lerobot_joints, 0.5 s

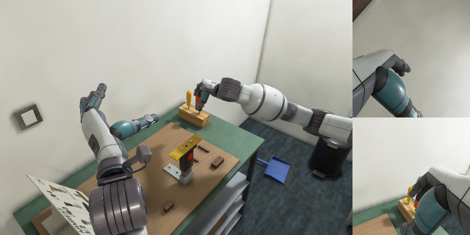R joints 46 54 -16 111 11 -88 88, 756 -519 285, 49 -3 -87, 41 -87 26, 67, tips 21 14 153, 30 102 154, 6 102 154. L joints 63 28 -11 119 64 -52 68, 701 66 635, 14 -98 -11, -93 -9 -35, 119, tips 21 13 152, 30 -130 154, 6 -130 154. Torso joints 507. Camera 367 444 968, 37 -70 -61, -89 -45 -3
{"right_j1.pos": 46.2, "right_j2.pos": 53.6, "right_j3.pos": -15.9, "right_j4.pos": 111.0, "right_j5.pos": 11.1, "right_j6.pos": -87.7, "right_j7.pos": 88.3, "right_grip.pos": 57, "right_thumb_x.pos": 21.4, "right_thumb_y.pos": 14.3, "right_thumb_z.pos": 153.0, "right_index_x.pos": 29.8, "right_index_y.pos": 101.8, "right_index_z.pos": 154.5, "right_middle_x.pos": 5.9, "right_middle_y.pos": 102.4, "right_middle_z.pos": 154.3, "left_j1.pos": 63.4, "left_j2.pos": 27.6, "left_j3.pos": -10.8, "left_j4.pos": 118.7, "left_j5.pos": 63.9, "left_j6.pos": -51.6, "left_j7.pos": 67.7, "left_grip.pos": 100, "left_thumb_x.pos": 21.4, "left_thumb_y.pos": 13.5, "left_thumb_z.pos": 151.9, "left_index_x.pos": 29.9, "left_index_y.pos": -129.6, "left_index_z.pos": 153.6, "left_middle_x.pos": 5.8, "left_middle_y.pos": -130.1, "left_middle_z.pos": 154.5, "t1.pos": 507.0}

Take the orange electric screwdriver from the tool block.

{"right_j1.pos": 47.1, "right_j2.pos": 46.7, "right_j3.pos": -8.5, "right_j4.pos": 96.8, "right_j5.pos": -0.3, "right_j6.pos": -88.7, "right_j7.pos": 109.9, "right_grip.pos": 56, "right_thumb_x.pos": 21.4, "right_thumb_y.pos": 15.3, "right_thumb_z.pos": 153.0, "right_index_x.pos": 29.8, "right_index_y.pos": 100.8, "right_index_z.pos": 154.5, "right_middle_x.pos": 5.9, "right_middle_y.pos": 101.4, "right_middle_z.pos": 154.3, "left_j1.pos": 63.1, "left_j2.pos": 27.6, "left_j3.pos": -10.8, "left_j4.pos": 118.7, "left_j5.pos": 64.0, "left_j6.pos": -51.5, "left_j7.pos": 67.6, "left_grip.pos": 100, "left_thumb_x.pos": 21.3, "left_thumb_y.pos": 13.5, "left_thumb_z.pos": 151.9, "left_index_x.pos": 30.0, "left_index_y.pos": -129.5, "left_index_z.pos": 153.6, "left_middle_x.pos": 5.8, "left_middle_y.pos": -130.1, "left_middle_z.pos": 154.5, "t1.pos": 508.1}
